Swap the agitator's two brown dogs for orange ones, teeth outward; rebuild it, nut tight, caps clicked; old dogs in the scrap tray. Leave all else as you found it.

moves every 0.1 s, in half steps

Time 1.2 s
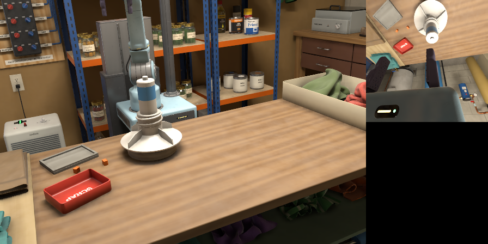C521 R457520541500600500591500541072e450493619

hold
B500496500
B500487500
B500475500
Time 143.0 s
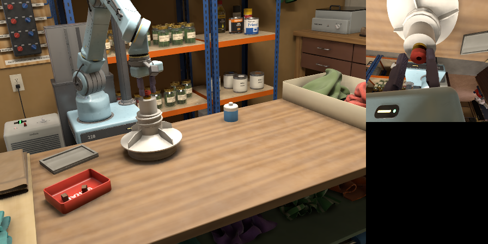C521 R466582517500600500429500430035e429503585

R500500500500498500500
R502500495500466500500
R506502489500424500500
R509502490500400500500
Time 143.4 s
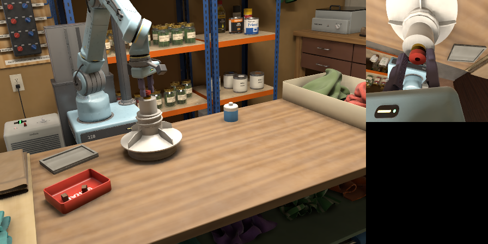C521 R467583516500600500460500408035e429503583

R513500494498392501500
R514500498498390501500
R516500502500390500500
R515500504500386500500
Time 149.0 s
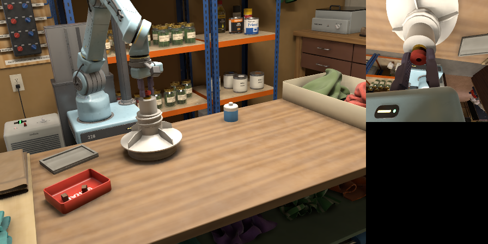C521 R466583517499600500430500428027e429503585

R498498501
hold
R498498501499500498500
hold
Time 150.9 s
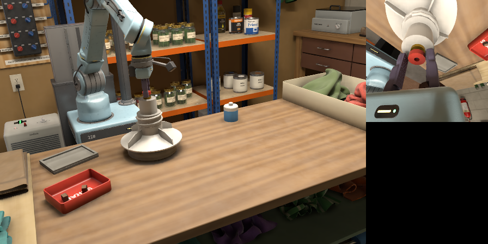C521 R468583515500600500508500400035e427503581

R514500503498390501500
R514500507498388501500
R513498510498392501500
R509498511500394500500
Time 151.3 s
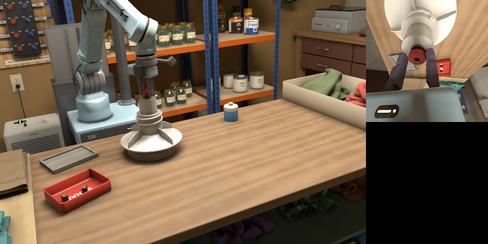C521 R471583517500600500580500440035e424504579

R507500512501390502500
R504500514498392501500
R503500516498388501500
R498500516500390500500
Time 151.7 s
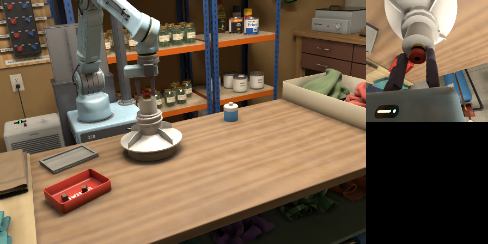C521 R472583520500600500598500519035e421503578

R496502515501394502500e474498492
R492500512500394500500
R490500511500396500500
R489502509500394500500
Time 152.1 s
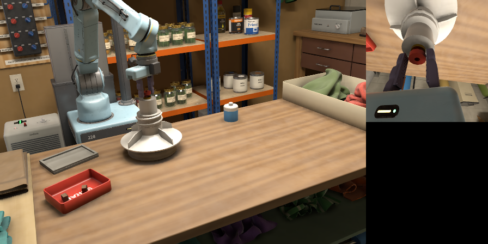C521 R470583523500600500554500584035e415502576

R487500506498396501500
R486500504498396501500
R486500502500398500500
R486500497500400500500
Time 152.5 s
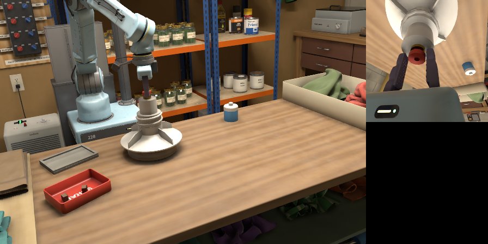C521 R467583523500600500478500598035e411502575

R487500495500400500500
R489502494501400502500
R490502491501400502500
R494500487500396500500
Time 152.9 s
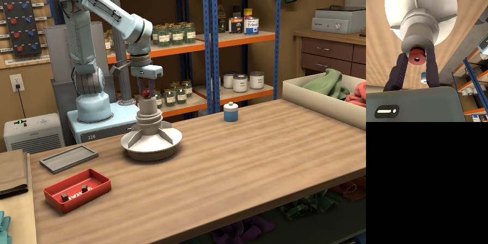C521 R465583522500600500416500554035e406503572

R496498486500404500500e479512472
R499500492500442500500
hold
hold
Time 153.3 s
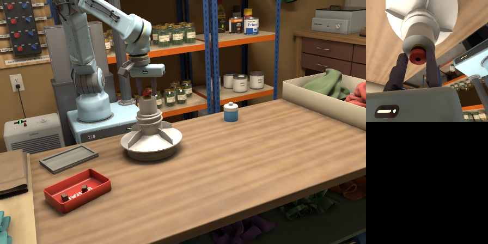C521 R465583520500600500402500521035e403505568

R502500499500500500500
hold
R500500500500502500480
R500500500500506500500
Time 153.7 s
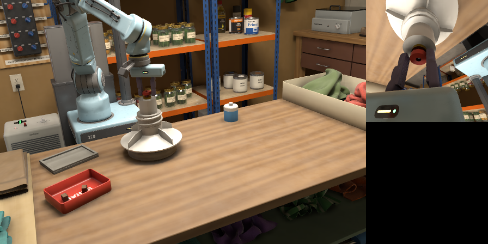C521 R465583520500600500403500522028e403505568

R501500502500516500500
R502500505500546500500
R503500507500578500500
R506500508500594500500
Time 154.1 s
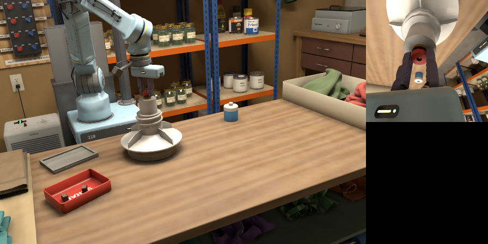C521 R465583521500600500421500561025e405504570

R508500508500600500500
R510500507499600498500
R511500504499600498500
R510500502499600498500
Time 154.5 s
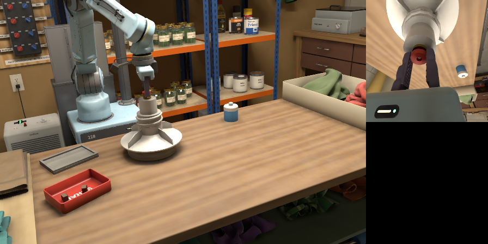C521 R467583522500600500485500599025e410502574

R511500500499600498500
R512500497499604498500
R511500495500606500500
R510500493500608500500
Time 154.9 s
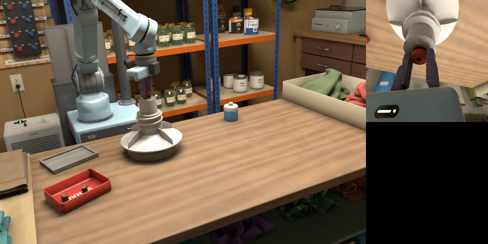C521 R470583522500600500560500580025e415502576

R509500492500608500500
R507500490500604500500
R506500489500606500500
R503500488500608500500
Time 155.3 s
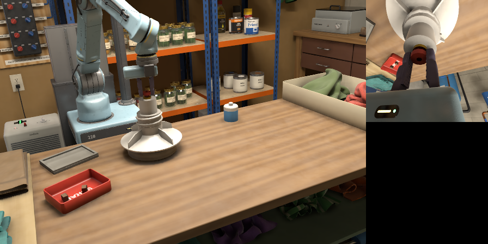C521 R471583520500600500599500511025e420503577

R501500487500606500500
R497500488499604498500
R494498487499608498500
R493500490501606497500
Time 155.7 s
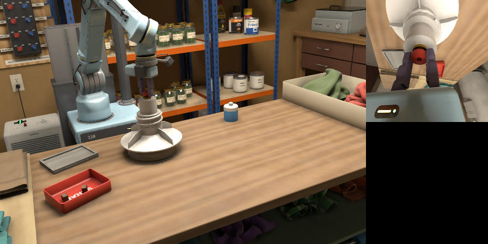C521 R470583517499600500577500436025e424503579

R492500491501606497500
R490500491500606500500e507500506
R489500494500606500500
R488500497500608500500
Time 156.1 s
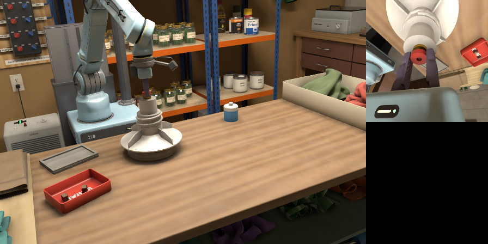C521 R468583516500600500506500400025e426503581

R488500499500608500500
R487500501502606499500
R488500503502604499500
R493500503500574500500
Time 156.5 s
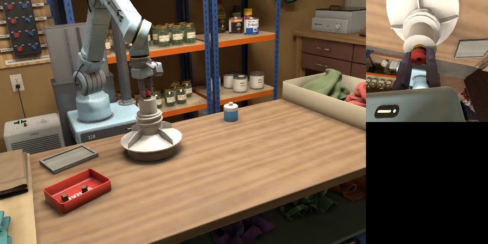C521 R466583517499600500434500425025e429503584

R496500500500530500500
hold
R499500498
R500500500500500500500
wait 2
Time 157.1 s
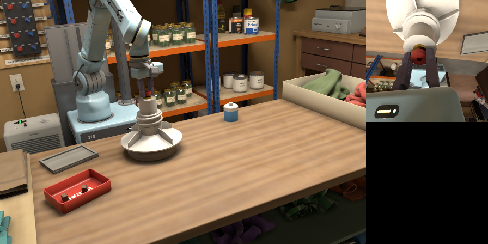C521 R466583517499600500429500430025e430503585

hold
hold
R499500498500500500510
hold
R500500500
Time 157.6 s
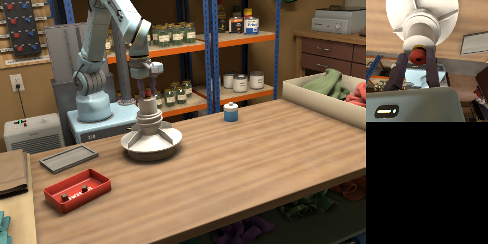C521 R466583517499600500429500430035e430503585

hold
R501500497500476500500
R503500492500436500500
R506500489500410500500
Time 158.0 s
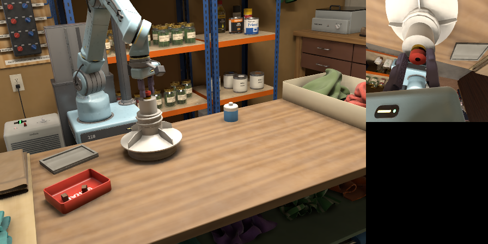C521 R466583516499600500454500411035e429503584

R511498491500396500500
R515498495500394500500
R516500502500394500500
R515500504500392500500
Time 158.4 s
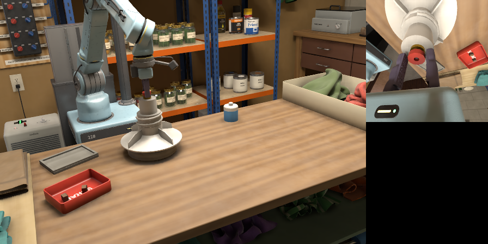C521 R469583515500600500533500406035e427504580

R514500507498392501500
R511500510498392501500
R509500511500394500500
R507500512500392500500
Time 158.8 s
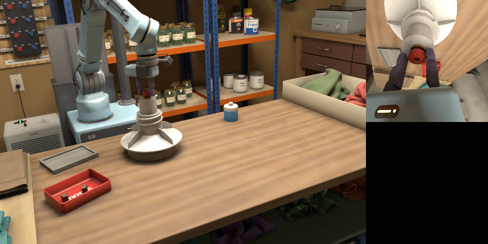C521 R472583518500600500592500460035e424504578

R505502515500392500500
R501500517500392500500
R497500514498390501500
R495500513498392501500
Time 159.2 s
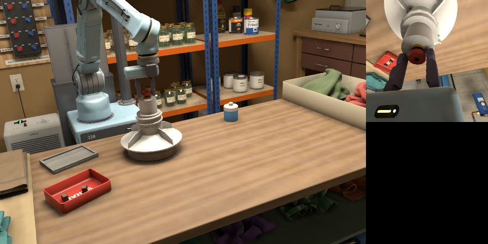C521 R472583521500600500592500540035e420503577

R491500515500392500500e473496492
R490500511500392500500e472498491
R488500507500394500500e474498492
R488500507500398500500
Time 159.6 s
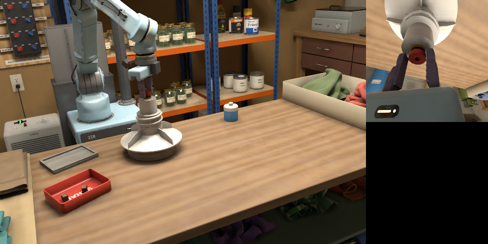C521 R470583523500600500534500594035e414502576

R486502504500398500500
R485500500498398501500
R486500497498398501500
R485500496500398500500
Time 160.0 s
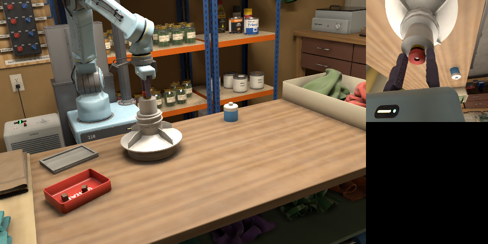C521 R466583523500600500458500591035e409502574

R488502492501398502500
R489502490500396500500
R494500487500400500500
R498500486500400500500
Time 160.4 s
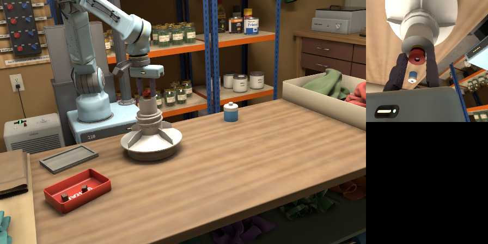C521 R464583521500600500406500535035e405503570

R500500491500432500500
hold
R500500500500496500500
hold
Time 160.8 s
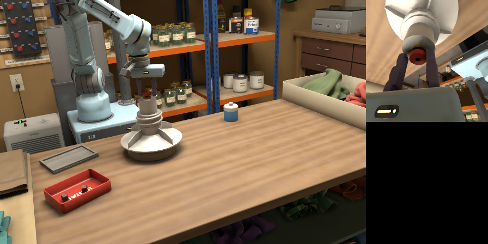C521 R464583520500600500401500514035e403505568

R500500500500500500480
R500500500500506500500
R503500501500514500500
R502500504500540500500
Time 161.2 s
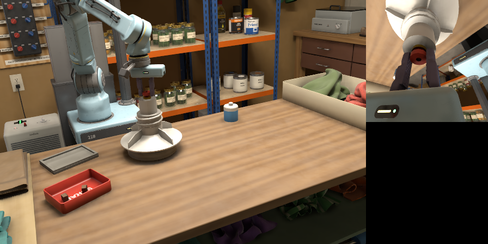C521 R465583520500600500403500523026e404504568

R503500507500572500500
R506500508500592500500e513494514
R508500508500600500500
R510500507500600500500
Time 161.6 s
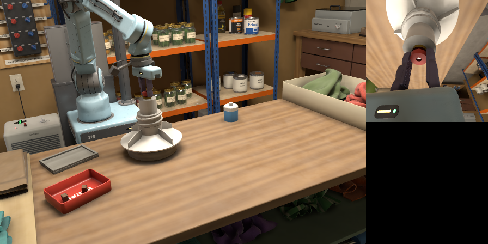C521 R466583522500600500441500581026e407503571

R509500505500602500500
R510500502500602500500
R511500500500602500500
R511500500500604500500
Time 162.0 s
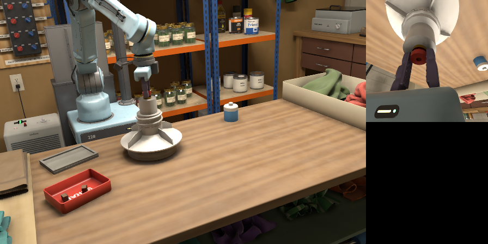C521 R469583523500600500515500599026e412502575

R511500495500602500500
R510498493500604500500
R509498492499606498500
R507498490499608498500
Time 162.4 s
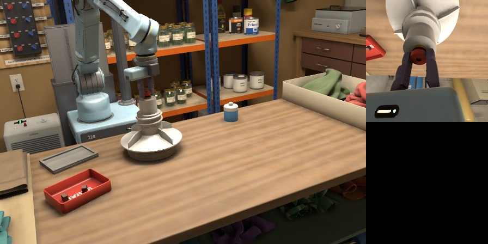C521 R471584521500600500581500559026e417502577

R506498489502606499500
R503498488502608499500
R501498487499610498500
R499498487499608498500
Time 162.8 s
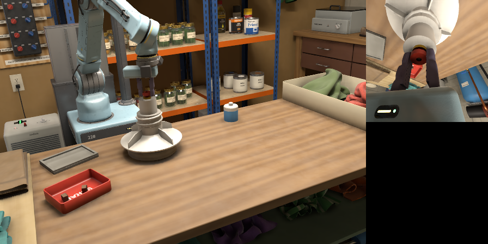C521 R471584519500600500598500480026e421503578

R494498487499608498500
R493498490499608498500
R492498491500608500500
R490498491500608500500
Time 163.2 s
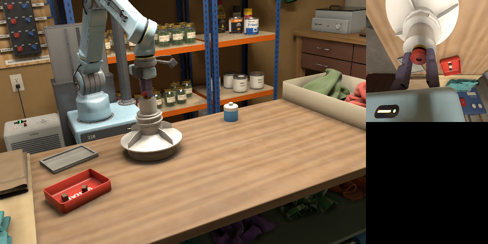C521 R470584517499600500552500415026e425503580

R489498494499608498500
R488498497499608498500
R488498499502610499500
R487498501502610499500e507498512
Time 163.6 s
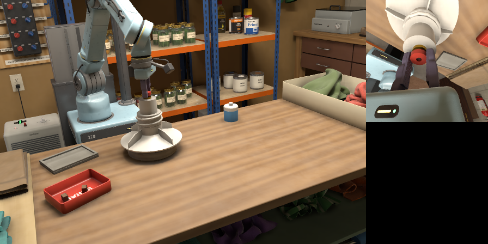C521 R467584516500600500473500404026e428503583

R488498503502606499500e506496513
R491498504500588500500
R496498502500546500500
hold
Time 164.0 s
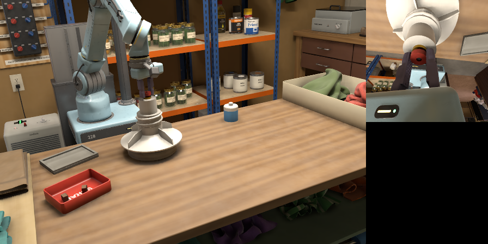C521 R466584517500600500429500429026e430503585

R499498498
hold
R500500500500500500500
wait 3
R500500500500500500510
hold
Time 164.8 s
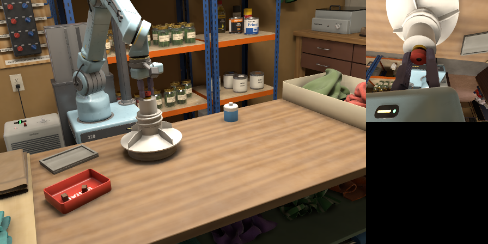C521 R466584517500600500429500430026e430503585

hold
hold
R502500499500486500500
R504500494500448500500
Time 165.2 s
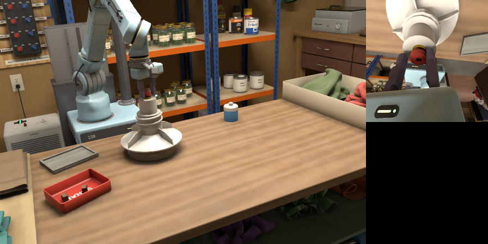C521 R466584517500600500432500427036e430503585

R506498489500416500500
R509498490500400500500
R513498494500392500500
R515500500498388501500
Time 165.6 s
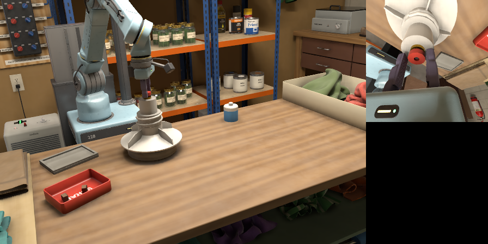C521 R468583515500600500498500400036e427504581

R515502504498388501500
R516500506500386500500
R512500508500390500500
R509500511498390501500
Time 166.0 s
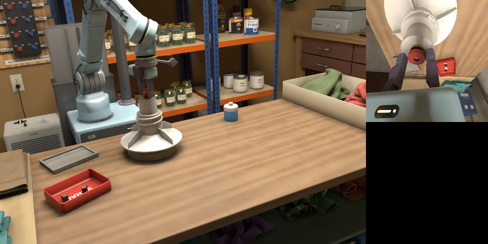C521 R471584516500600500574500433036e425504578

R508500514498388501500
R505500515500390500500
R500500515500392500500
R498500516500392500500
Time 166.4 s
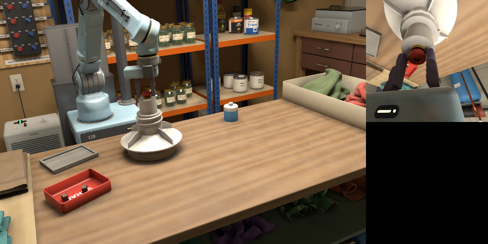C521 R472584520500600500599500510036e421503577

R496500515500394500500
R492500512498392501500e473496492
R490500511498394501500
R488500507501396502500
